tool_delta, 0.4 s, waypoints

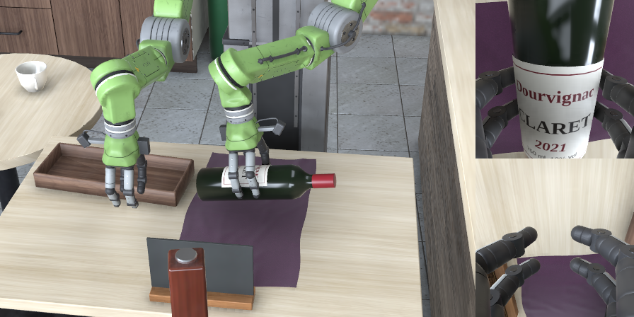R -241 936 1300, 0 100 0, 16 0 99, 32, tips 18 -24 146, 18 24 147, -18 24 147, -18 -24 147. L 11 974 1388, 16 98 -15, -27 -10 -96, 68, tips 18 43 146, 18 -40 146, -18 -40 146, -18 43 146. Base. Camera 1069, -1 55 84, 100 2 0

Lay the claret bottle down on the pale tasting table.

R500501500500500500501t500500500i500501500m500501500r500500500 L483497539511480489485t500463490i500551480m500551480r500448481 B500500500
